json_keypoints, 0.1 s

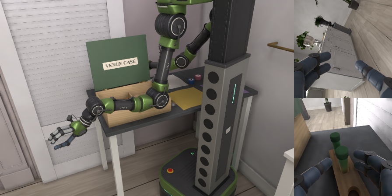R 601 208 56, 32 85 -42, 94 -35 0, 38, tips 0 -28 145, 12 27 146, -12 27 147. L 193 843 106, 2 98 -22, 31 -21 -93, 44, tips 0 31 146, 12 -30 147, -12 -30 146. Base. Camera -662 1035 715, 67 -58 -46, -67 -74 -4
{"right": {"points": [562.6, 106.3, 106.2, 573.4, 218.4, 55.7, 627.6, 198.1, 55.4], "thumb": [0.0, -28.1, 145.4], "index": [11.5, 27.0, 146.4], "middle": [-11.5, 26.9, 146.6]}, "left": {"points": [189.6, 725.5, 131.5, 202.3, 835.8, 76.0, 182.7, 849.4, 135.0], "thumb": [0.0, 31.0, 145.5], "index": [11.5, -29.8, 146.5], "middle": [-11.5, -29.8, 146.5]}, "base": [0.0, 0.0, 0.000]}

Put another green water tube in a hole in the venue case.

{"right": {"points": [562.4, 106.3, 106.1, 577.7, 216.8, 55.5, 623.3, 199.6, 55.3], "thumb": [0.0, -24.0, 145.4], "index": [11.5, 22.7, 146.4], "middle": [-11.5, 22.6, 146.7]}, "left": {"points": [189.8, 725.6, 131.4, 202.6, 835.9, 75.6, 182.9, 849.6, 135.2], "thumb": [0.0, 30.9, 145.5], "index": [11.5, -30.7, 146.9], "middle": [-11.5, -30.7, 146.9]}, "base": [-0.1, 0.2, 0.000]}
